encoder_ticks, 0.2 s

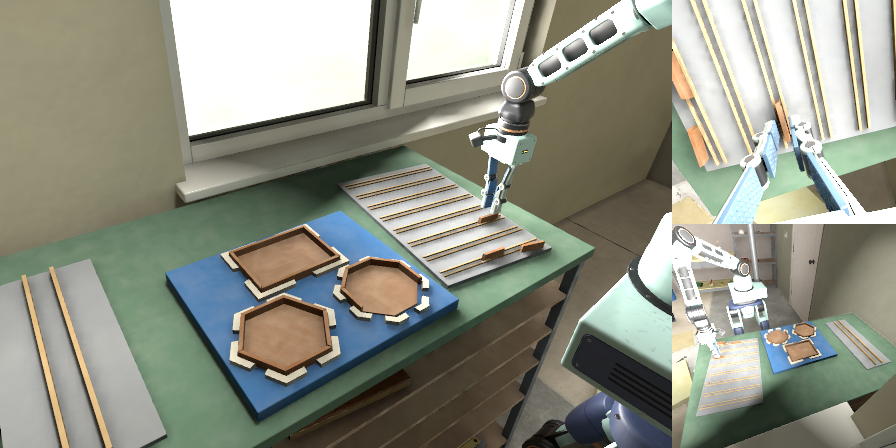R joints 62 55 40 98 -48 45 -76, 462 -285 62, 1 0 -100, 98 -22 1, 17. Torso joints 413. Base. Camera -1 645 620, 61 -57 -55, -66 -75 4
2754,2675,2500,3165,1502,2554,1184,17,413,0,0,2048

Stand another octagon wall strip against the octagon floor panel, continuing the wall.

2745,2687,2490,3160,1497,2549,1191,17,413,0,0,2048
